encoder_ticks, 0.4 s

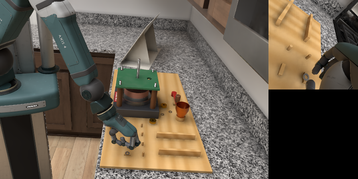R joints -51 28 126 -11 0, 357 395 957, 0 0 -100, 63 78 0, 6, tips 18 32 106, 18 63 107, 7 43 74. Torso joints 700. Base. Camera 980 180 1556, -82 31 -49, 31 95 8
1464,2363,3483,1927,2050,6,18,32,106,18,63,107,7,43,74,700,0,0,2048

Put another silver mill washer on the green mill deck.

1464,2419,3453,1895,2043,6,18,32,106,18,63,107,7,43,75,700,0,0,2048
